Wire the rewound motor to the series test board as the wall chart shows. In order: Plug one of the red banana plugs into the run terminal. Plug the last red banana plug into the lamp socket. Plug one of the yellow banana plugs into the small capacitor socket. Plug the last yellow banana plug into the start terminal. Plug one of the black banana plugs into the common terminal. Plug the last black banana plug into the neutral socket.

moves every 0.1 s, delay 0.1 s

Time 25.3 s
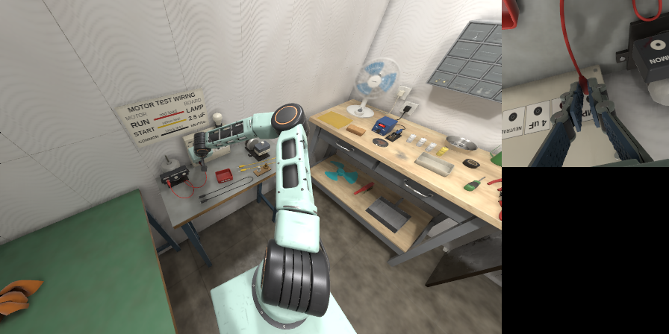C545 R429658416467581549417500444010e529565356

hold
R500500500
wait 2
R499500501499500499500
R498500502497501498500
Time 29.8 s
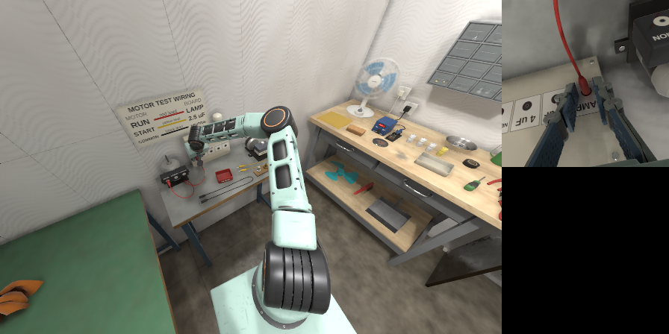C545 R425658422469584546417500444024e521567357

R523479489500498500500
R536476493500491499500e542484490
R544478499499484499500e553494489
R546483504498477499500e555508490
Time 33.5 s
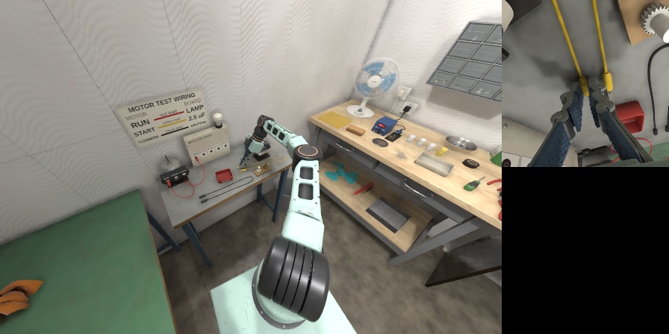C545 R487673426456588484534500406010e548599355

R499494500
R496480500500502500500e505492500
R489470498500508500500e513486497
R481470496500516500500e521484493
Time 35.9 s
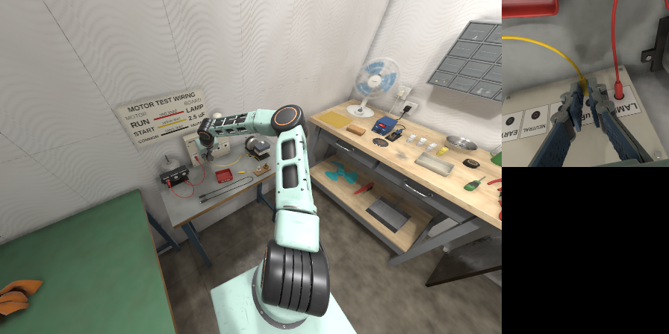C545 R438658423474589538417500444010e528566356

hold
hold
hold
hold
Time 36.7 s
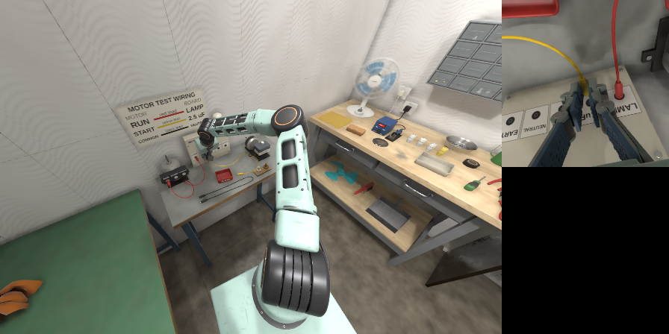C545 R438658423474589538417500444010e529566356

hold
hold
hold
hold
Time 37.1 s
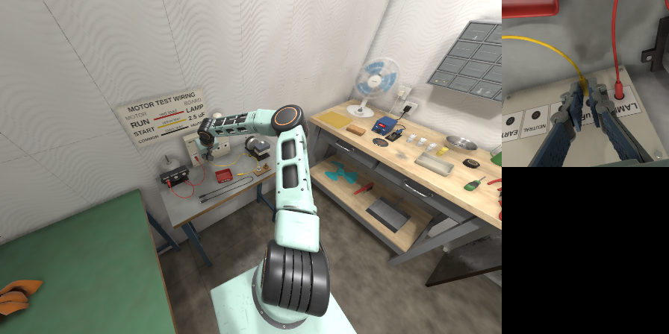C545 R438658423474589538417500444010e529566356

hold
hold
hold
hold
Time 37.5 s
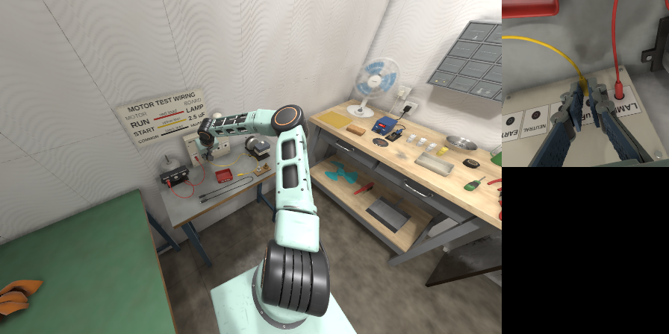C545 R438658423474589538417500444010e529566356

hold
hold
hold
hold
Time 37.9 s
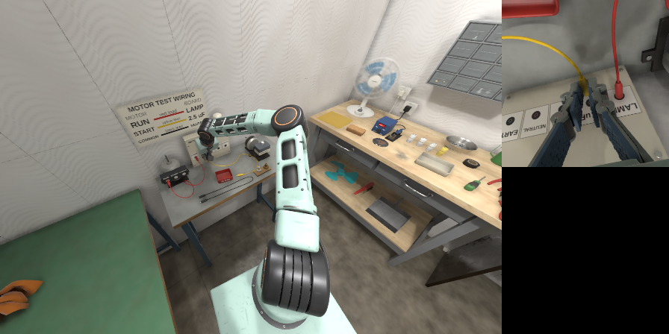C545 R438658423474589538417500444010e529566356

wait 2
R499500502
R499500504
R498500505
R497500505
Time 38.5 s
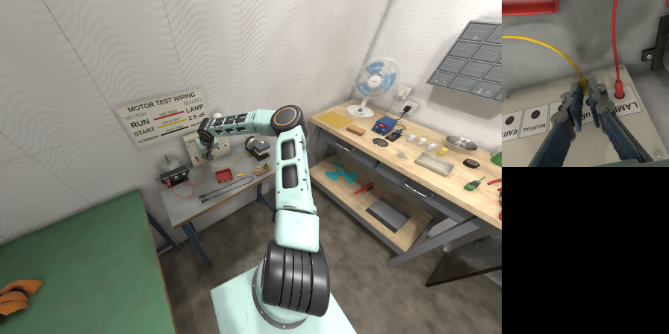C545 R438658424474589538417500444010e528566356

R497500504e497505502
R497500504e497505502
R497500505e496505502
R496500505
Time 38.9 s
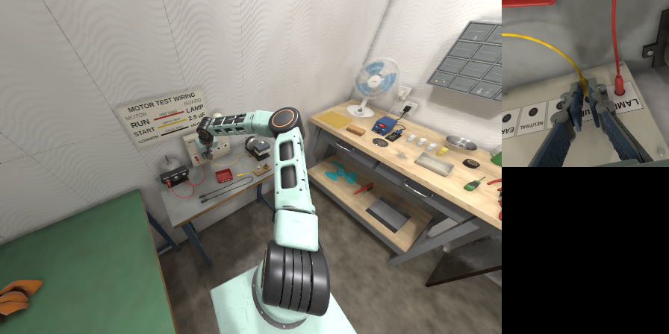C545 R436658426475589538417500444010e527568357

R496500505
R496500505
R496500506
R496500506
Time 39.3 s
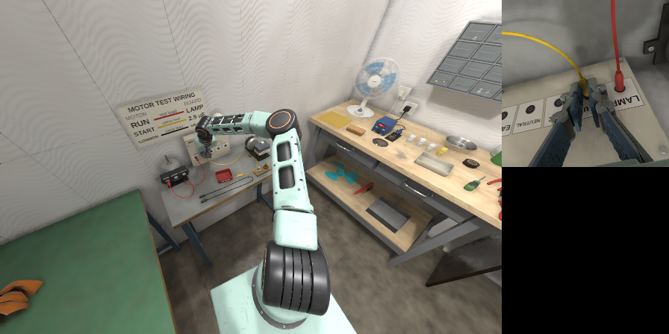C545 R435658428475589537417500444010e525570358

R495500507
R494500508
R494500509
R494500509
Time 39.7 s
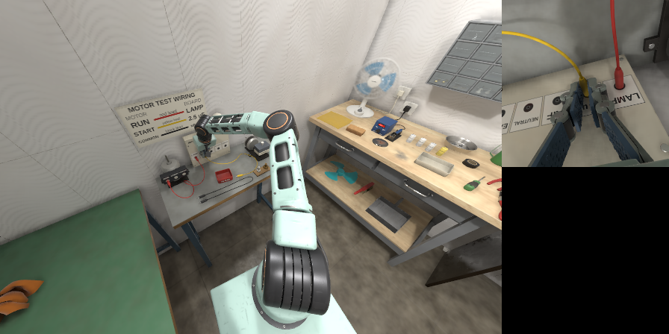C545 R434658430475590537417500444010e523571358

R493500511
R499502501500500500500
R500501501502500501500
hold
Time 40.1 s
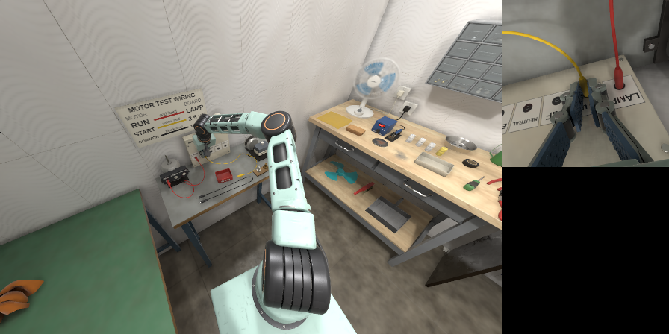C545 R434658430476590536417500444010e522571358

R499500502
hold
hold
R500499501502500501500
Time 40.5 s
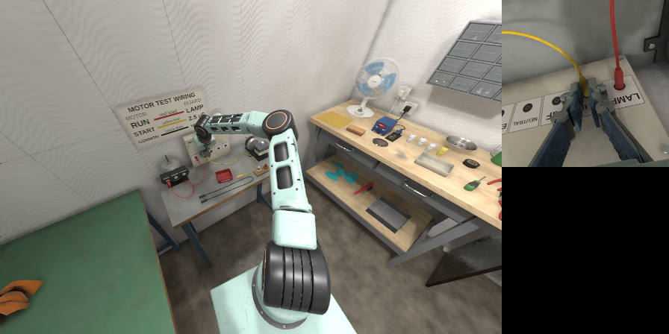C545 R434658429476590537417500444010e522570358

R501499500
hold
hold
R501499500500500500514
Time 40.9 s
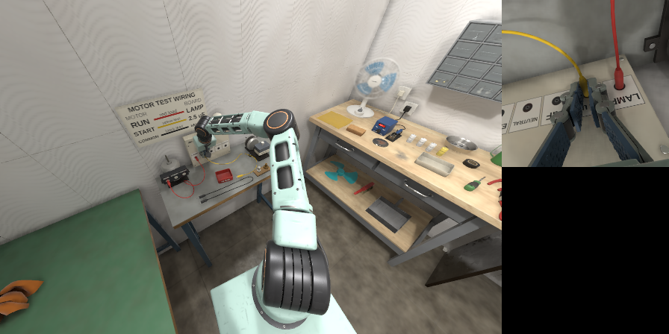C545 R434658429475589538417500444010e523570357

hold
hold
hold
R503495495
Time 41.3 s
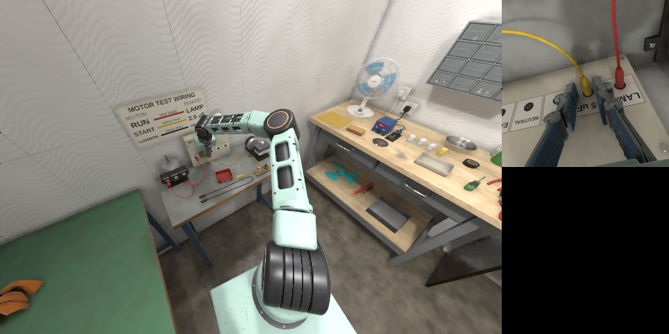C545 R435658429475589538417500444024e523570357

R511486488
R521478484500496501500
R532475483500490501500e545485489
R537478486501482501500e555496487
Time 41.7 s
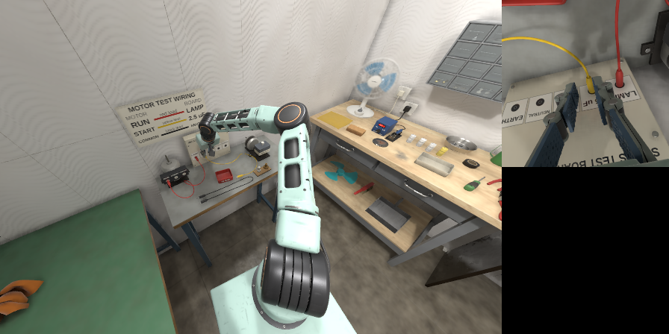C545 R441651424473589537420500440024e530564355

R537484491501475502500e554509488
R537491494501472502500e551522489
R539496495501471502500e547531489
R539500493500470502500e539536490
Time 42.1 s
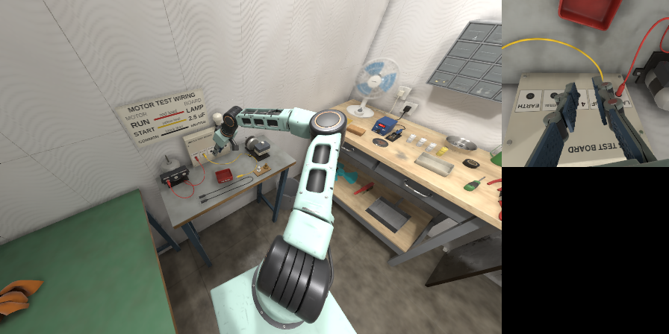C545 R458645420459587526447500415024e553566350

R538503492500471502500e530535491
R537506491500471503500e523535492
R536509489500471503500e515530494
R534512488500472502500e508526496
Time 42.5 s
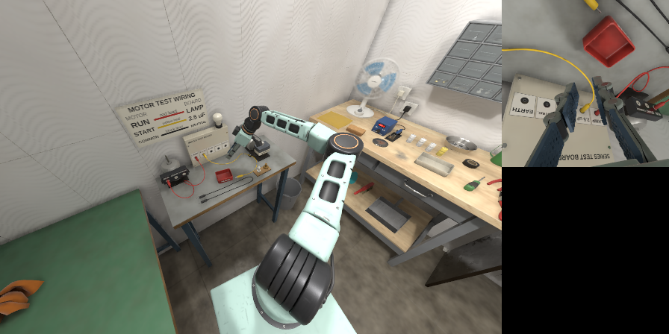C545 R474646416447585506488499401024e568582345

R531513488500474502500e502522500
R529515489500477501500
R526519488500481501500
R519522489499488500500
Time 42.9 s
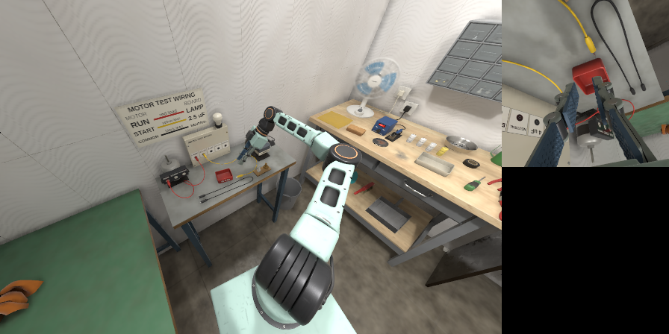C545 R488652411446583486525500403024e570591344

R510521493500494499500e501512499
R503516495500498499500e501510499
hold
R500501500500500500500
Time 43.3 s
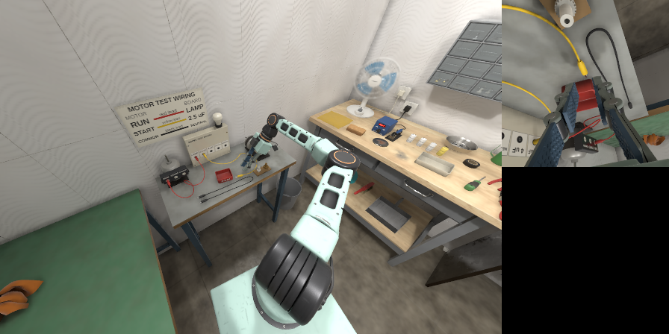C545 R492659408447583481533500406024e571596343

hold
hold
R494509500500498500500
R488518500500496499500
R487525500500496499500
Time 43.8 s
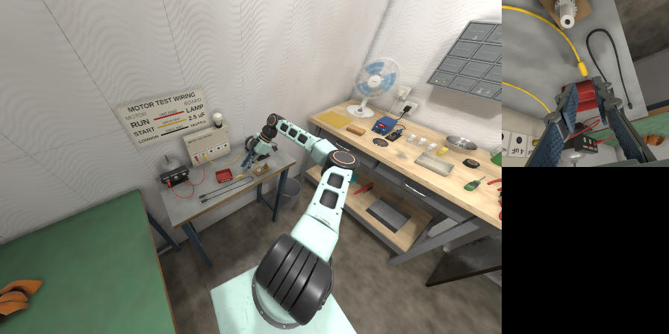C545 R491661408448583480535500406024e570597344

R489525499500497500500
R493522498
R495516498
R498510499e500508498
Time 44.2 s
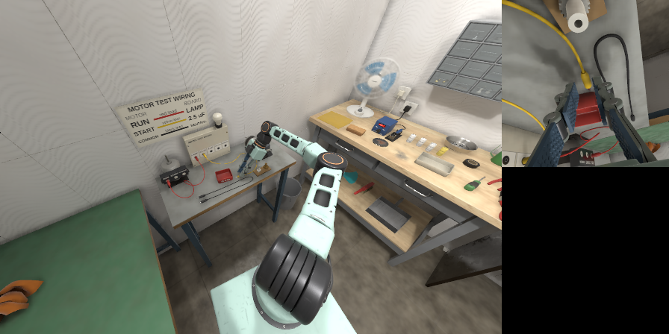C545 R486671407449583478539499408024e565601347

R500505500
R500503500
hold
hold
R500503500500500499490
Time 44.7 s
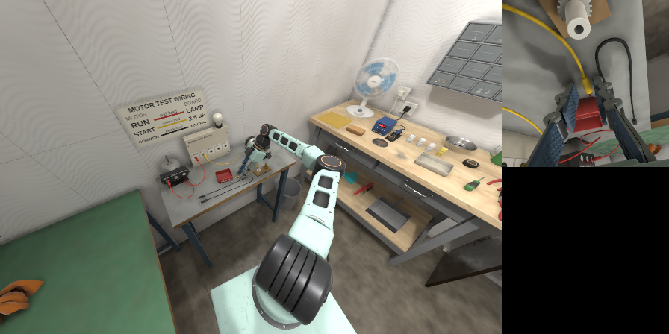C545 R485673407449583478539499408024e565604347

R500503500500500499490
R500503500500500500490
R500502500500500500484
hold
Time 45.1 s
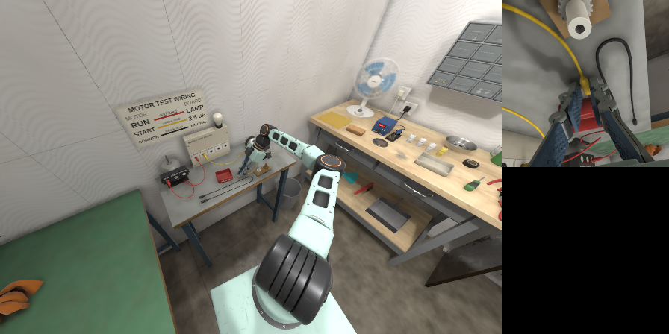C545 R485674407449583478539499408012e565604347

R500502500
hold
hold
R501493500
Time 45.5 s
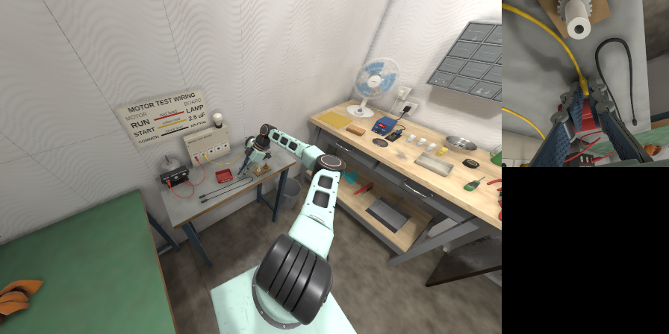C545 R485674407449583478539499408010e565604347

R503478501500501500500
R504462498500504500500
R503453491500510500500e523477488
R491461482500517500500
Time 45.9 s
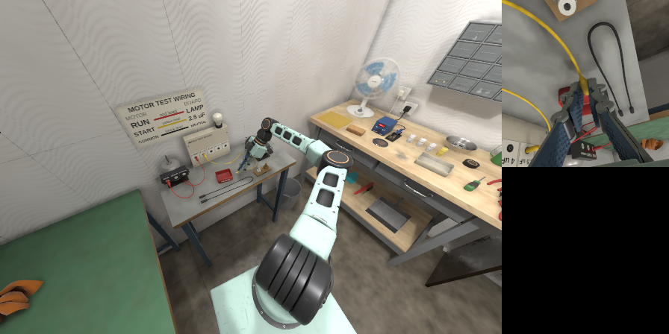C545 R486662406449584481534499406010e568598345

R474477472500523500500
R459493467500527500500e520478483
R452503470500529501500e508476492
R452506475500527502500e493469503
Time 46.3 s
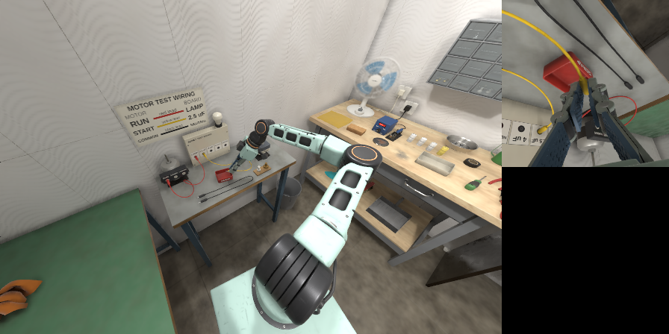C545 R474653394447584501498500400010e579586337

R456505481500523501500e480457510
R459505483499521501500e465447514
R462504485499520500500e457452515
R463504487500520500500e457472517
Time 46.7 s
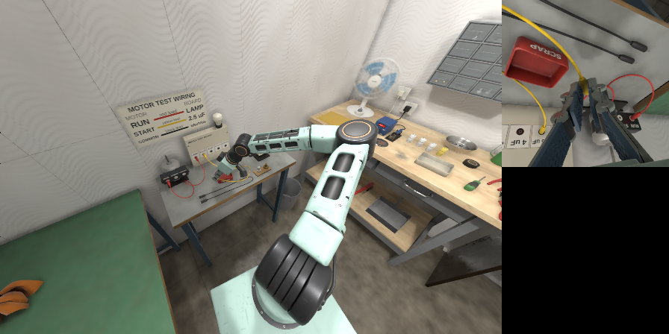C545 R456657385450584519463499407010e570569341

R461504488500521500500e458492520
R456504488500524500500e451507525
R450504488500527501500e439516527
R446504490500525501500e432518524
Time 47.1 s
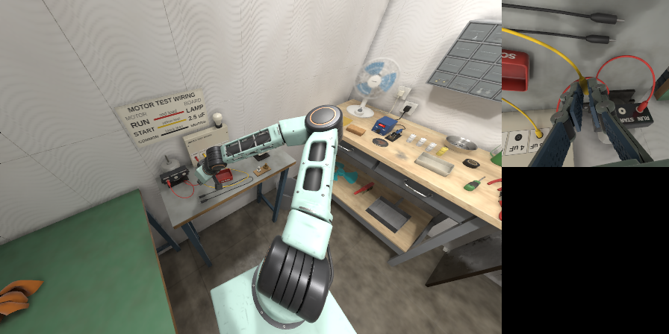C545 R438659380460585535435500424010e550563350

R449504494500520501500
R457503499500513500500
R465502503500507500500
R474502507
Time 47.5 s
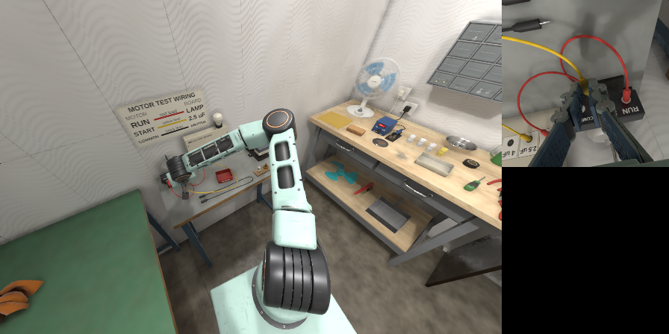C545 R417660378470585544418501443010e522569358

R483501509
R492500507
Re500505501
hold
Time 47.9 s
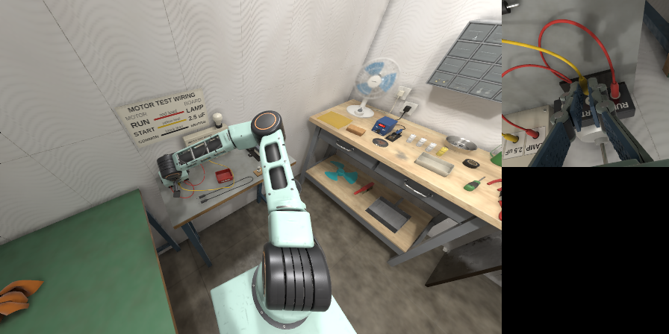C545 R411661381471584545417501444010e514571358

hold
hold
R499500500
R498499502
R498499503
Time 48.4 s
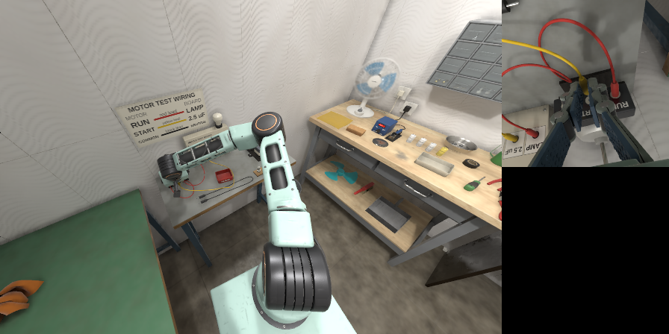C545 R410661381470584545417501444010e514572358

R498499504
R497499505
R497500505
R497500504
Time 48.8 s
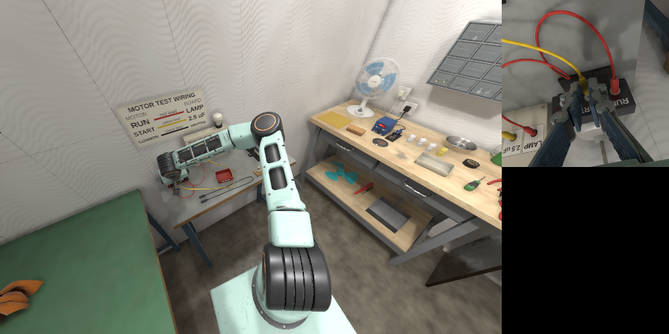C545 R409660383470584545417501444010e513572358

R496500504
R496500505
R496500505
R496500505501500501500
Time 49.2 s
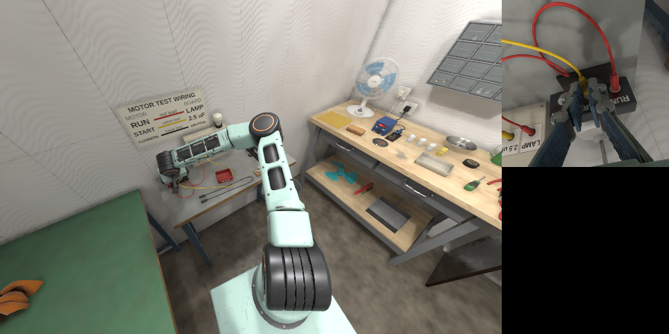C545 R408661385471585545417501444010e512572358

R496500505
R495499507
R494499508
R494500509
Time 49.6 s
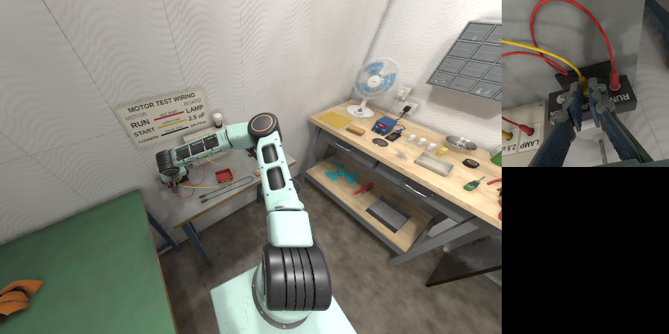C545 R407660386471585544417501444010e511573358

R494500508
R493499510
R492499512
R499501501501500501500
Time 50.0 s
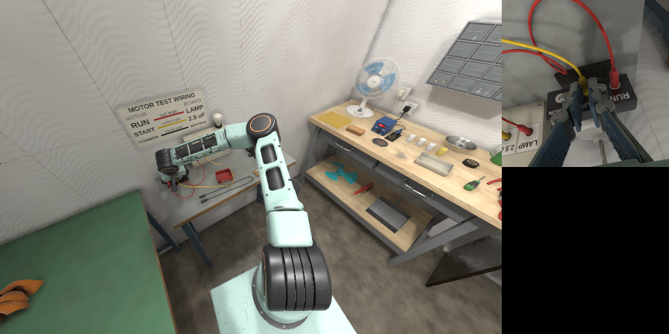C545 R406661387471585543417501444010e510573359

hold
hold
R499500501
hold
